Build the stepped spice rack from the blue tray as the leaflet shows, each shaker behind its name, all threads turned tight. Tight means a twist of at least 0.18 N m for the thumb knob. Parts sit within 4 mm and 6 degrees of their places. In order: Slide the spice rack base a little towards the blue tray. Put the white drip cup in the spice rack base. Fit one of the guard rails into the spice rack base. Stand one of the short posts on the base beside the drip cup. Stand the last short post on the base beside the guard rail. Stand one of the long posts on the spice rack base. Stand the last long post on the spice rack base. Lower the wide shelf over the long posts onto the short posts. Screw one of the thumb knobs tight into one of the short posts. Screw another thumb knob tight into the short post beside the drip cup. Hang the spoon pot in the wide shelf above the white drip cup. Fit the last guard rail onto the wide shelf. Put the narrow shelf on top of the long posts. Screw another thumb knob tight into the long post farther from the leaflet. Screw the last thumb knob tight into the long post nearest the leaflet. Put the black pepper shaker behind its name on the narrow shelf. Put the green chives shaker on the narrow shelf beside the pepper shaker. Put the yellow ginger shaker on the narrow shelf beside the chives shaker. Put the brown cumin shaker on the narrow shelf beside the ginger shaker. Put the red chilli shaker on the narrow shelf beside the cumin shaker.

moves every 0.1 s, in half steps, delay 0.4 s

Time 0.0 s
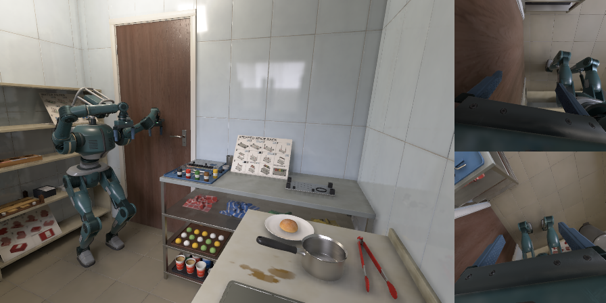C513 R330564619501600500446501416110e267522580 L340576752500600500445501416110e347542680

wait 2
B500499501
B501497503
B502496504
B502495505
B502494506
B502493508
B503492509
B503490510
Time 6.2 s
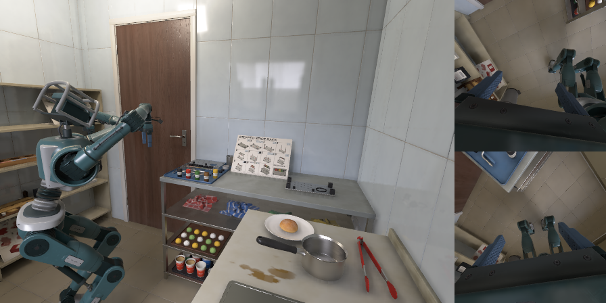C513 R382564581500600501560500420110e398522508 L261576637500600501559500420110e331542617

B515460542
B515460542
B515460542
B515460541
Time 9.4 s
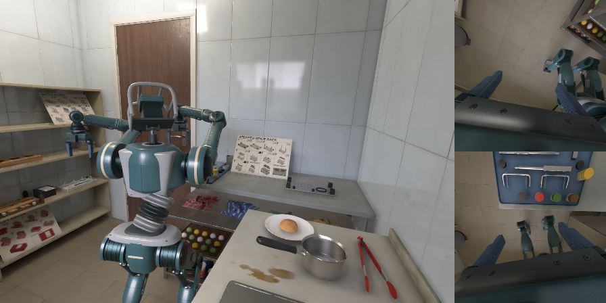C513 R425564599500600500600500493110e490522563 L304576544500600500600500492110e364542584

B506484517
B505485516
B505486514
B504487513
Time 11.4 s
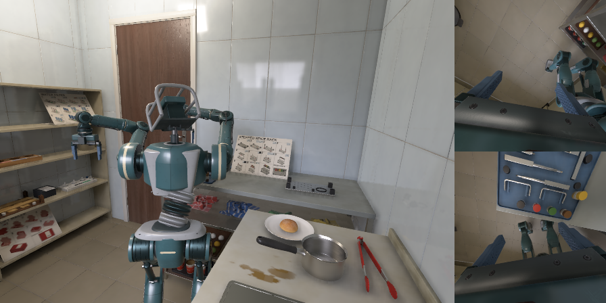C513 R430564606499600500600501508110e500522579 L319576533500600500600500508110e372542582

R500460500e500460500 L500460500e500460500
R500450500e498456500 L500452500e500454498
R500448500e498456498 L500450500e500454498
R500456500e498458500 L500454500e500458500
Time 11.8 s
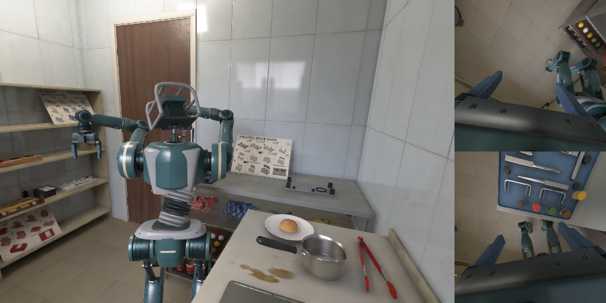C513 R430560606499600500600501508110e500518579 L319573533500600500600500508110e372538582

R500460500e500460500 L500458500e500458500
R500460500e500460500 L500460500e500460500
R500460500e500460500 L500462500e500460500
R500460500e500460500 L500460500e500460500
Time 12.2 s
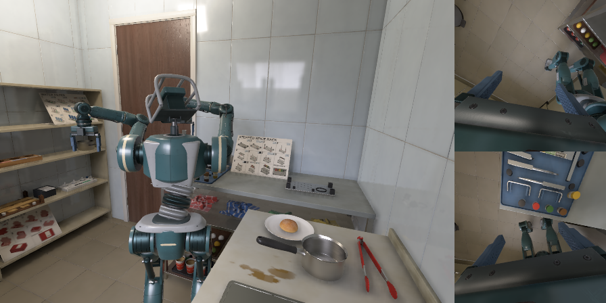C513 R430550606499600500600501508110e499509579 L319562533499600500600501508110e372528582

R500462500e500460500 L500460500e500460500
R500458500e500460500 L500458500e500460500
R500460500e500460500 L500460500e500460500
R500462500e500460500 L500462500e500462500
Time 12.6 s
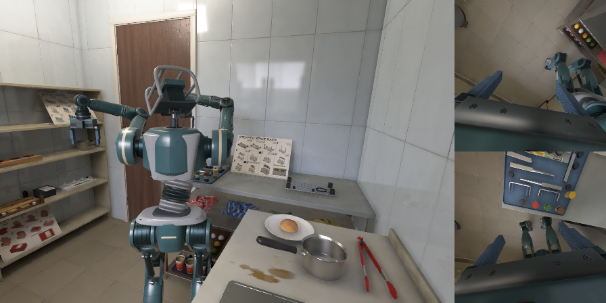C513 R430541606499600500600500508110e499500579 L319554533500600500600500508110e372519582

R500462500e500460500 L500462500e500462500
R500458500e500460500 L500460500e500460500
R500458500e500460500 L500460500e500460500
R500462500e500460500 L500460500e500460500
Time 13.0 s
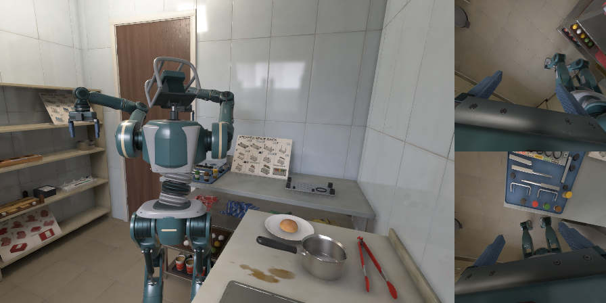C513 R430533606499600500600501508110e499491579 L319545533499600500600501508110e372510582

R500464500e500460502 L500462500e500462500
R500460500e500460500 L500460500e500460500
R500460500e500460500 L500460500e500460500
R500460500e500460500 L500460500e500460500
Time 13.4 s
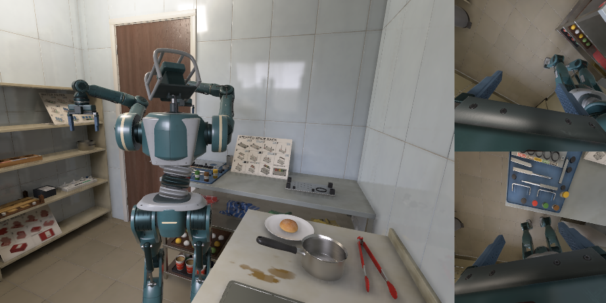C513 R431524606499600500600501508110e499483579 L319536533499600500600501508110e372502582

R500464500e502462502 L500466500e500462502
R500474500e504464503 L500474500e502466502
R500484500e502476502 L500484500e502478502
R500494500
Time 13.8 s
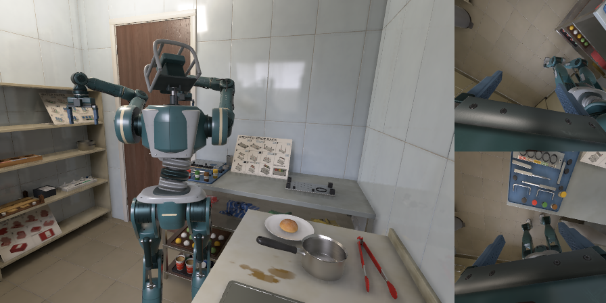C513 R430515606499600500600501508110e500474579 L319527533499600500600501508110e372493582

hold
hold
hold
hold
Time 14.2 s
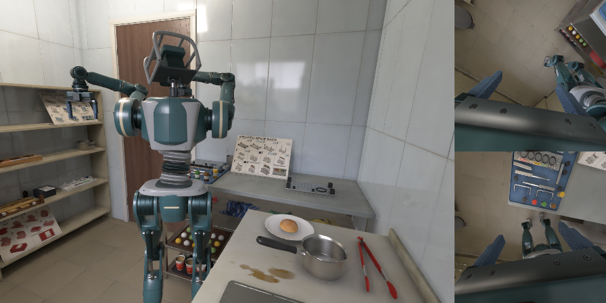C513 R430510606499600500600501508110e500469580 L319523533499600500600501508110e372488582

hold
R502500502498502502500
R504502503497502504500
R506504503495504505500
R507506505493506507500
R507506507490508511500
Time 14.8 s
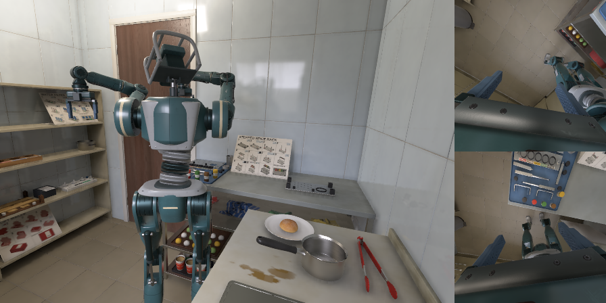C513 R430510606499600500600501508110e500469580 L319523533499600500600501508110e372488582

R511506510488508513500
R513508510488510515500
R516510512485514518500
R518512513483516520500e541522508
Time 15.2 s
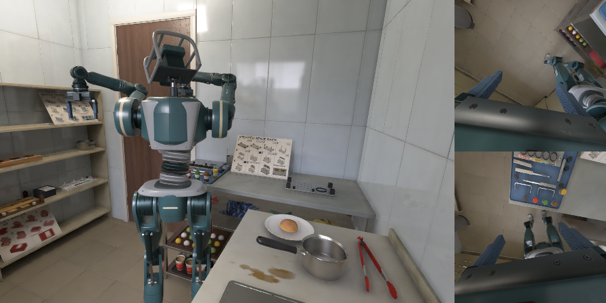C513 R432511607495600496600506504110e504471581 L319523533500600500600500508110e372488582

R520514515481518520500e544524506
R522514517479518521500e546530506
R526514518479520523500
R532516520476524525500
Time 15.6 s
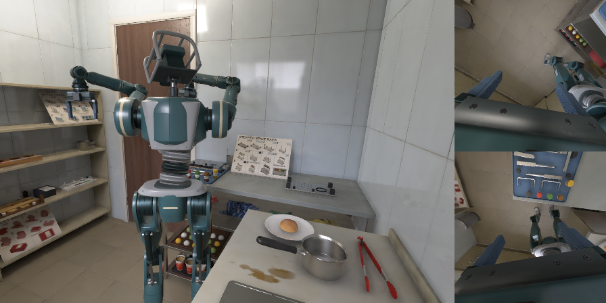C513 R435513609482597487598518494110e511476583 L319523533500600500600500508110e372488582

R535516523474528527500
R539516527474530529500
R543518528472532528500
R549520529470536528500
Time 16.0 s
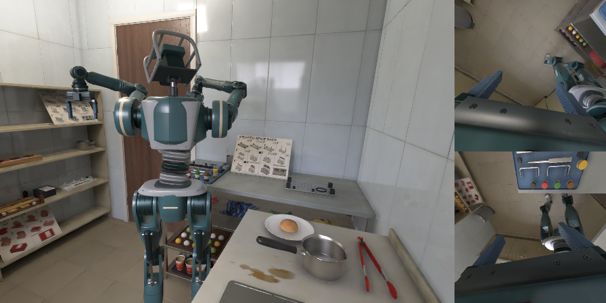C513 R440516613463590476592532477110e522484584 L319523533500600500600500508110e372488582

R556522532470538530500e566550475
R564526535470540530500
R572528536468544530500
R580532537466548530500
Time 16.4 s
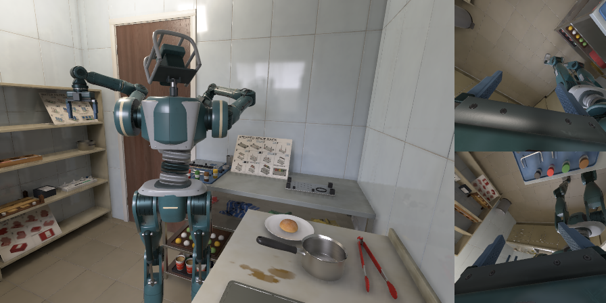C513 R449520619439574471575542449110e536495582 L319523533500600500600500508110e372488582

R590536536466550530500
R600540536466552528500
R611542531466554528500
R624548527464558527500
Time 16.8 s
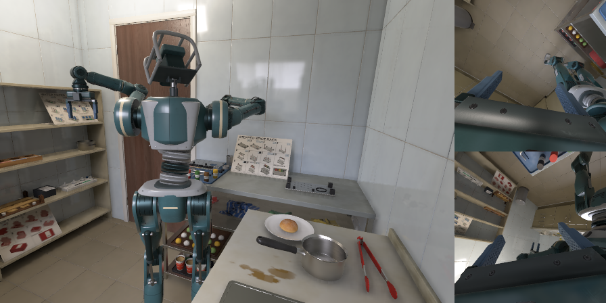C513 R463526627416551479544540420110e550507573 L319523533500600500600500508110e372488582

R634554520464560525500
R646556512465562523500
R659560501463566521500
R671564487463568521500
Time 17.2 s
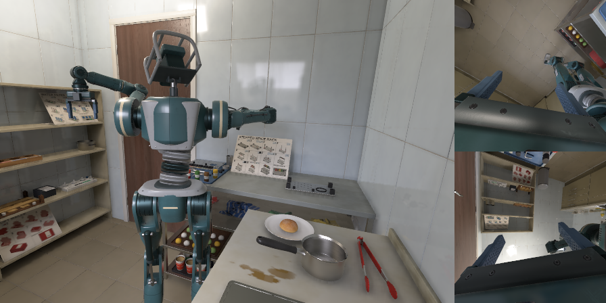C513 R486534634404528505501521402110e563517558 L319523533500600500600500508110e372488582

R687572473465574517500
R703580463465580507500
R699584458466576497500
R677582463472566484500e501470448 Le500500500
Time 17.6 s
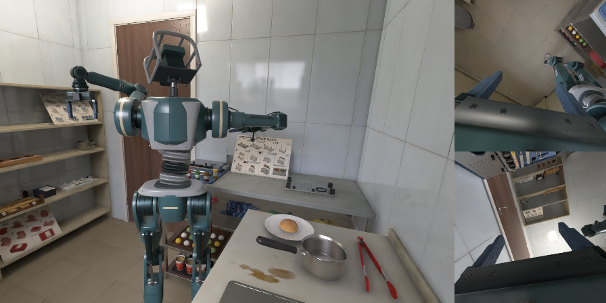C513 R519547636412518544454490412110e572520536 L319523533500600500600500508110e372488582

R651578474475554472500e499472480
R629574483477544465500e498478500
R619568488479538463500e498486512
R611566485481534461500e499492520
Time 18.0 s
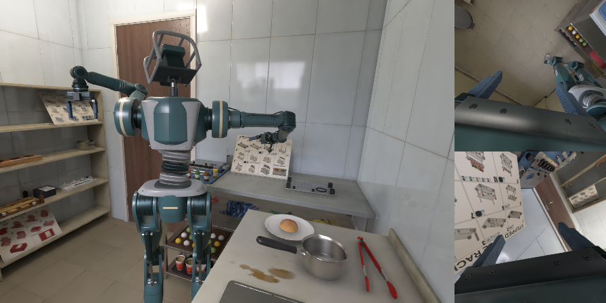C513 R561564628447530579416470455110e573515518 L319523532500600500600500508110e372488582

R608560480481530459500e499494522
R606554474480528457500e499498520
R608548466480528457500e499500524
R604540462482526457500
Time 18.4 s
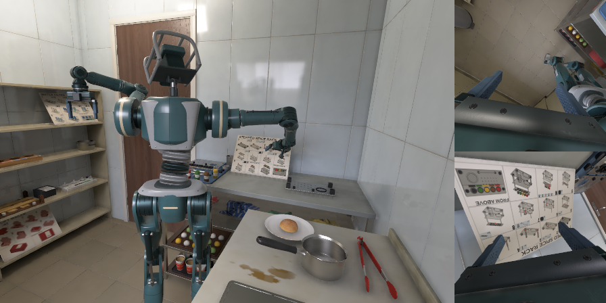C513 R590580624484552584401489489110e573512519 L319523533500600500600500508110e372488582

R601534455481526459500
R598524451483524459500
R594518444484524457500
R588508445485524460500
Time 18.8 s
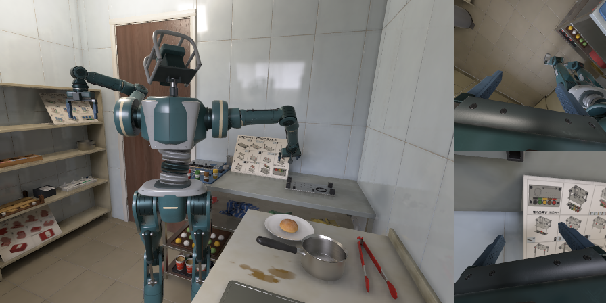C513 R613591617520563575402519510110e573512524 L319523533500600500600500508110e372488582

R582500449487526462500e500512514 Le498500500
R575490456492528467500e498514514
R566484462504532472500e501524510
R554480473515536482500e499528506 Le498500500
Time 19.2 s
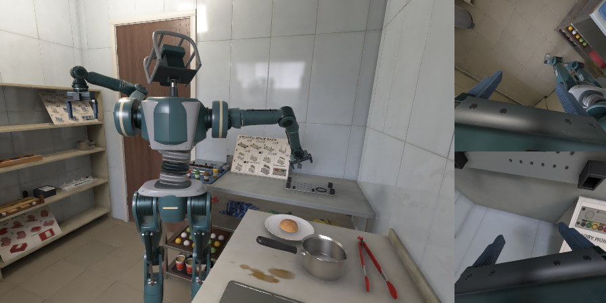C513 R634595606552561560416549523110e573514526 L319523533500600500600500508110e372488582

R541482479521540493500
R531488482526540502500
R525490481529540506500
R520494474531540508500e501526494
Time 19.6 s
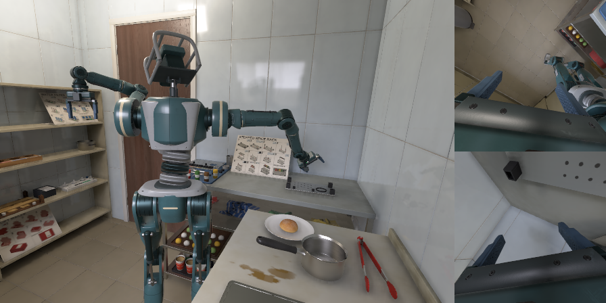C513 R650593597576547544436566539110e573518529 L319522533499600500600500508110e371488582

R516498470529540510500
R520502458529542512500
R518504458529540512500e498524488
R512508455525538511500e498524486
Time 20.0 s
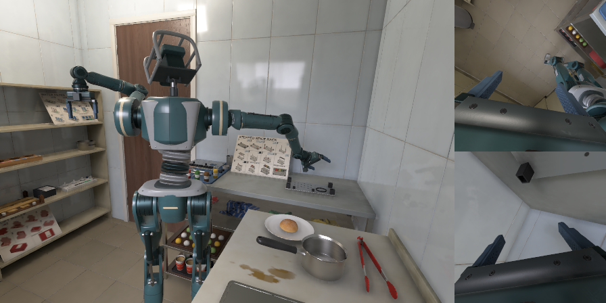C513 R656590593586542528451555568110e573524528 L319523533500600500600500508110e371489582

R511510451522536513500e498520484
R508508453520534513500e500518488
R505512450518534513500e498514488
R502512452516532512500e498512488
